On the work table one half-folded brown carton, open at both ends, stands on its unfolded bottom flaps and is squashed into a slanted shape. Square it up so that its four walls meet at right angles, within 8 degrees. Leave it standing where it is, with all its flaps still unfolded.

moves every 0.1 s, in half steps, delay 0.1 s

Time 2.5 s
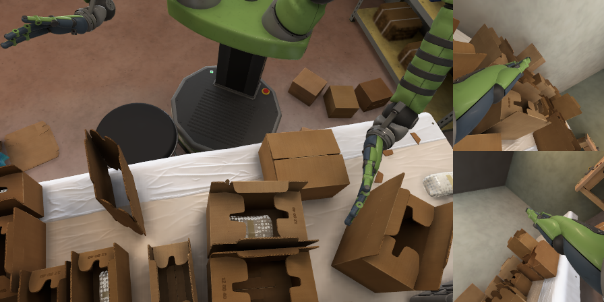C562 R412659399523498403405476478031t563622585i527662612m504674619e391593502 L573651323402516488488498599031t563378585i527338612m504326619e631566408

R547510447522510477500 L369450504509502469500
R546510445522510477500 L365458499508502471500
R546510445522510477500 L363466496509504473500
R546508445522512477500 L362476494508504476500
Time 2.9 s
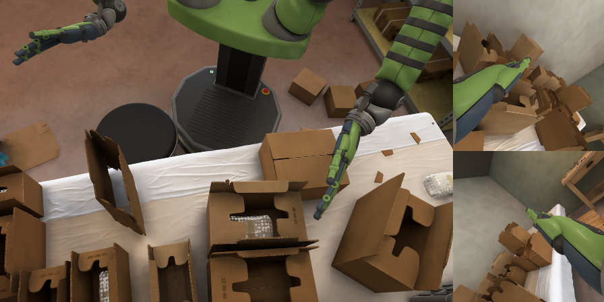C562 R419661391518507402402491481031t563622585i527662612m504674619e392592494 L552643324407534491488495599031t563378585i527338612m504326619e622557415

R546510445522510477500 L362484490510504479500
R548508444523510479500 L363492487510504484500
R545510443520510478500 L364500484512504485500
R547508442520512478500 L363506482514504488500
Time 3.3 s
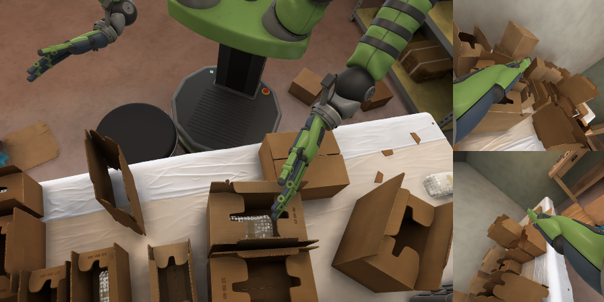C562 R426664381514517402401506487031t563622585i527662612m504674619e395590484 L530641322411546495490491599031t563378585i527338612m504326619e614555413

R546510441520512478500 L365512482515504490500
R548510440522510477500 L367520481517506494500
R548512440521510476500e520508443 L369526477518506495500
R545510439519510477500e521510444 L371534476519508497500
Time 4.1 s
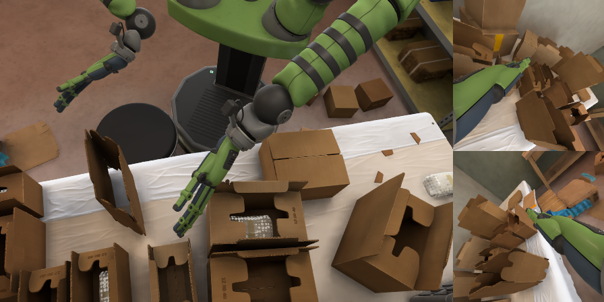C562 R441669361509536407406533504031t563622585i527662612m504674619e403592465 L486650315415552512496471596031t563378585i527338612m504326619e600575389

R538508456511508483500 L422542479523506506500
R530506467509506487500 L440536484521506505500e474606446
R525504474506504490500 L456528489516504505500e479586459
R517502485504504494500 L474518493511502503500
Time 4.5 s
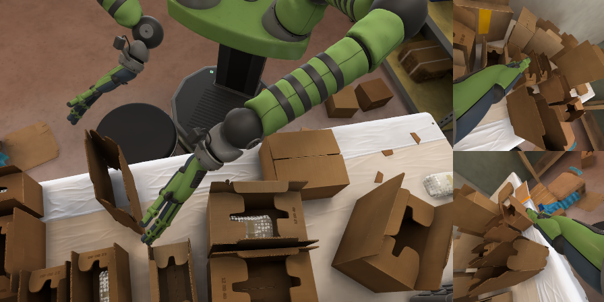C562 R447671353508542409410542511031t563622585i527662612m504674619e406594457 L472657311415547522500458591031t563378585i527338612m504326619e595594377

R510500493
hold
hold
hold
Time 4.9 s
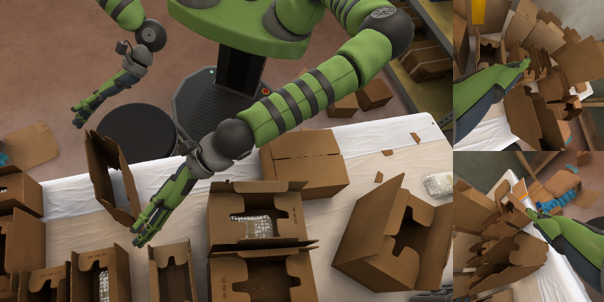C562 R449672351508543410411544513031t563622585i527662612m504674619e408595454 L468660310414544525502454589031t563378585i527338612m504326619e594601374

hold
hold
R502496504 L502496504
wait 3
R500498500 L500500504
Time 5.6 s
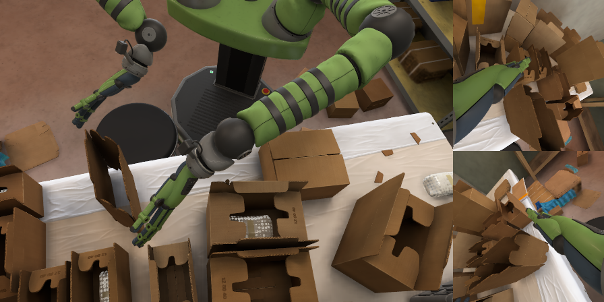C562 R449672351508543410411544513031t563622585i527662612m504674619e408595454 L468659311414544525502454589031t563378585i527338612m504326619e594601374

R502498490 L496512509
R505500479 L491526513
R511502465 L484544522
R516502456 L479554529
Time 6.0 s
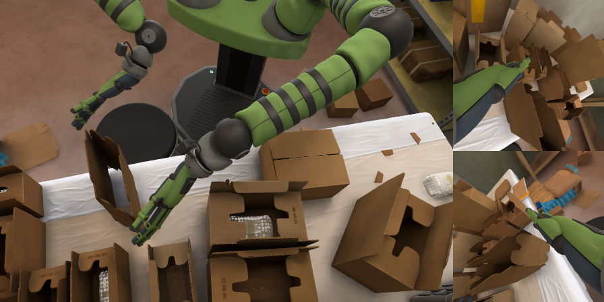C562 R449672349508543410411544513031t563622585i527662612m504674619e408595453 L467662312414545525502454589031t563378585i527338612m504326619e593601374

R518500452e514526466 L475552535
R518498460e515526468 L475542535
R518500469e511520474 L478526532
R513498478 L483514529
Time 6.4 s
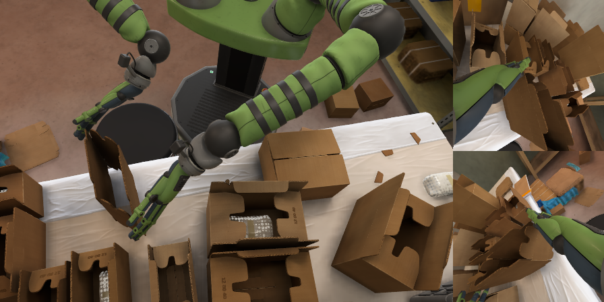C562 R452672342508543410411544513031t563622585i527662612m504674619e410599448 L463670317414544525502454589031t563378585i527338612m504326619e589600374

R511496483 L487502522
R512494487 L489496519
R510490488 L491492518
R510490488 L491492518
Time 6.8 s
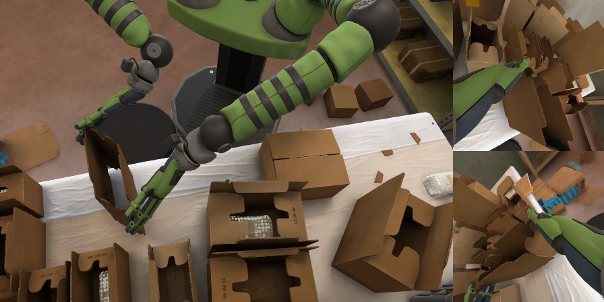C562 R454672339508543410411544513031t563622585i527662612m504674619e412600445 L461671320414544525502454589031t563378585i527338612m504326619e585597375

R512490487 L491490518
R512492487i500499501 L490492516i500501501
R512494487 L490494516
R510496488 L490496516
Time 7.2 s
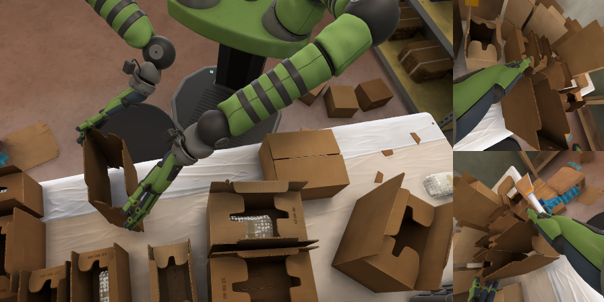C562 R456671336508543410411544513031t563622585i527662612m504674619e414600443 L459670323414544525502454589031t563378585i527337612m504326619e583594377

R510498488i500499501 L492496515i500501501
R509500491 L494500514
R508502494i500499502 L495502512i500501501
R504504495 L496504509i500501502
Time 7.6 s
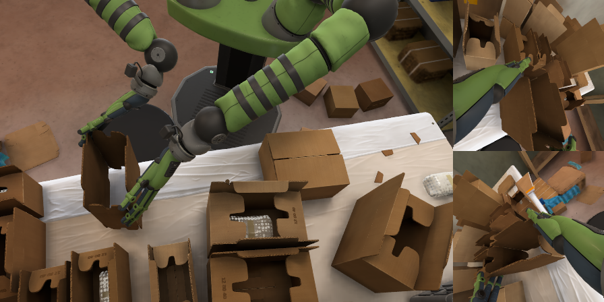C562 R457671334508543410411544513031t563622585i527662612m504674619e415600442 L458670324414544525502454589031t563378585i527338612m504326619e581592378

R504504498 L498504505
R502504499 L500504504i500500501
Ri500500499
Li500501501
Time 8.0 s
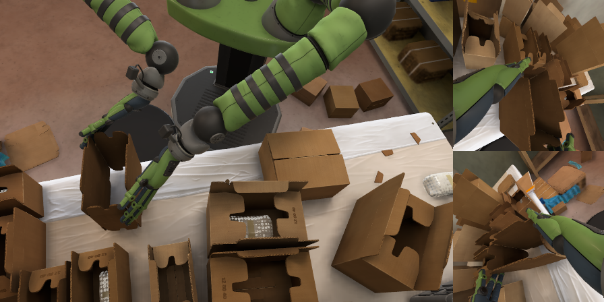C562 R458672334508543410411544513031t563622585i527662613m504674619e416601441 L458671325414544525502454589031t563378585i527338613m504326619e580592378

Li499503503
Li500500499
hold
hold
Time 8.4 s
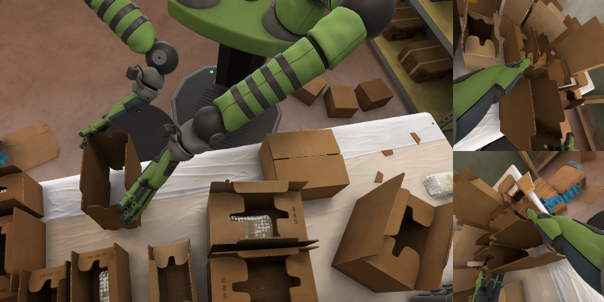C562 R458672334508543410411544513031t563622585i527662612m504674619e416601441 L458671325414544525502454589031t563378585i527339613m504326619e580592378

R498498505 L504498498
R495496512 L507496492
R489492526 L519486484
R485486541 L528472476
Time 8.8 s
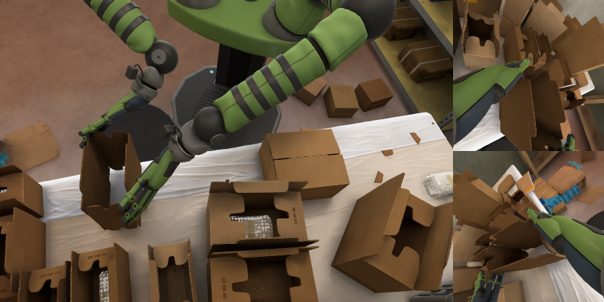C562 R457672335508543410411544513031t563622585i527662612m504674619e415601442 L458671324414545525502454589031t563378585i527338612m504326619e581593378

R491472561 L541448479
R498460575e478460549 L549428486e569498498
R513450583e485454550 L555412499e573480507
R528446582 L558410508e571472515
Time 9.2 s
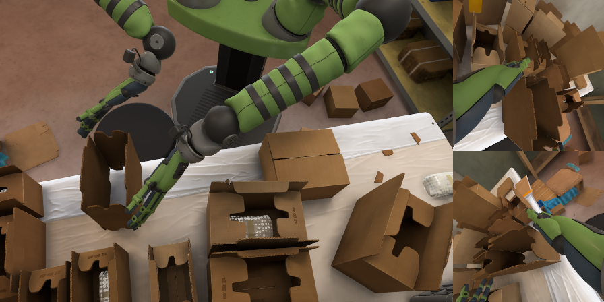C562 R455667344508543410411544513031t563622585i527662612m504674619e413596447 L464663321414545525502454589031t563378585i527338612m504326619e588593377

R540448574 L556412514
R544452565 L550422519
R539462550 L540438518
R530472536 L531454516
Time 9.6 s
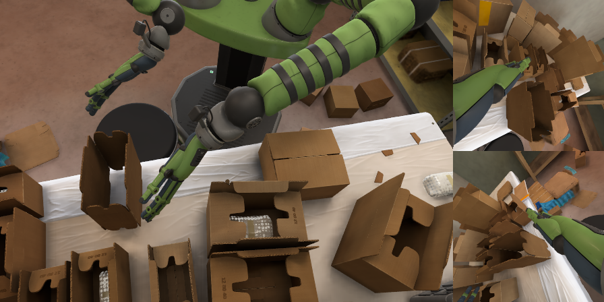C562 R461659356508543410411544513031t563622585i527662612m504674619e413588453 L473649323414544525502454589031t563378585i527338612m504326619e599586381

R518484522 L519474511
hold
hold
hold
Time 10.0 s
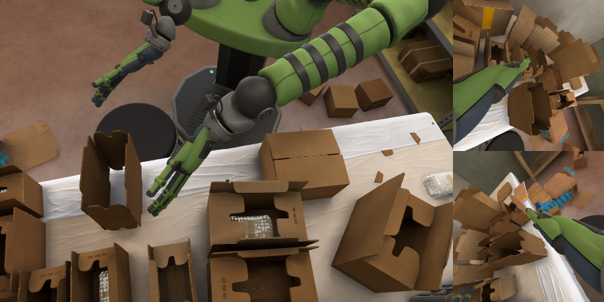C562 R464657360508543410411544513031t563622585i527662612m504674619e414585455 L476645324414545525502454589031t563378585i527338612m504326619e603583383

hold
hold
hold
hold
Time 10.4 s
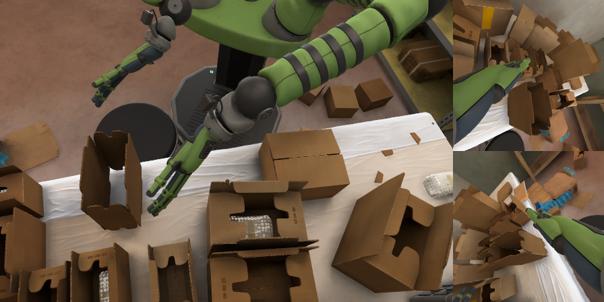C562 R464657359508543410411544513031t563622585i527662612m504674619e414585455 L476645324414544525502454589031t563378585i527338612m504326619e604583383

hold
hold
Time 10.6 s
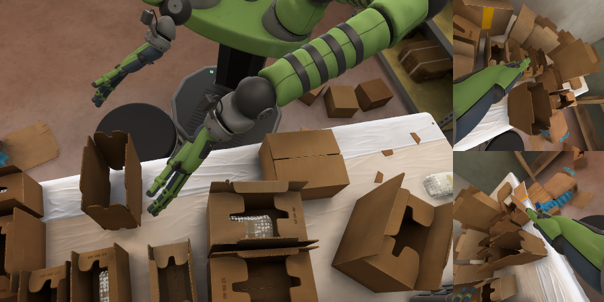C562 R464657359508543410411544513031t563622585i527662612m504674619e414585455 L476645324414544525502454589031t563378585i527338612m504326619e604583383

R501498502
hold
hold
hold
hold
R501498502
done
